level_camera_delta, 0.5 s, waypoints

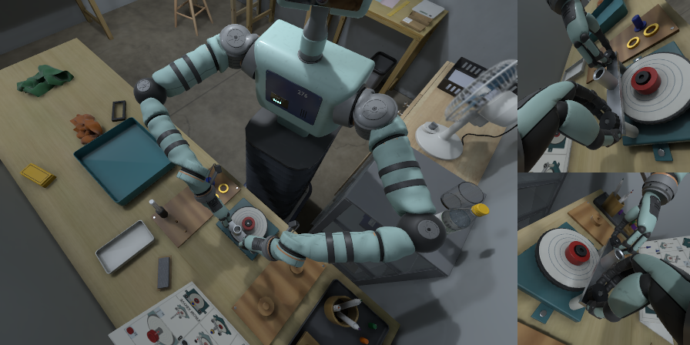R -84 762 240, 0 100 0, 63 0 -78, 23, tips 13 22 104, 18 58 104, 3 57 105. L 22 762 142, 0 100 0, 97 0 -24, 24, tips 13 -21 104, 18 -58 105, 3 -58 104. Base. Camera 850, 4 88 47, 100 -5 0

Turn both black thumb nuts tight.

R500499500500550501484t503523493i499486496m501494498 L500500500501549500481t502472490i499519494m500510498 B500500500
